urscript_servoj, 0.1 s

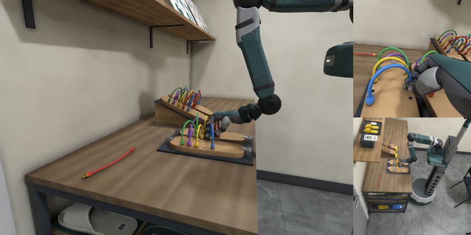R joints -10 75 127 -81 40, 480 107 45, 38 46 -80, 90 -36 22, 0, tips 19 40 123, 23 53 126, 5 56 124. Torso joints 784. Base. Camera 219 822 307, 48 -84 -25, -87 -50 1
servoj([-0.1713, 1.3006, 2.2232, -1.4208, 0.6960])
rq_move(255)
set_thumb([0.019, 0.040, 0.123])
set_index([0.023, 0.053, 0.126])
set_middle([0.005, 0.056, 0.124])
set_torso([0.784])
set_base([0.000, 0.000, 0.0000])

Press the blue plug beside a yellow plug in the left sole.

servoj([-0.1655, 1.3128, 2.2100, -1.3972, 0.6951])
set_thumb([0.018, 0.064, 0.112])
set_index([0.020, 0.037, 0.119])
set_middle([0.005, 0.043, 0.119])
set_torso([0.783])
set_base([0.000, 0.000, 0.0002])
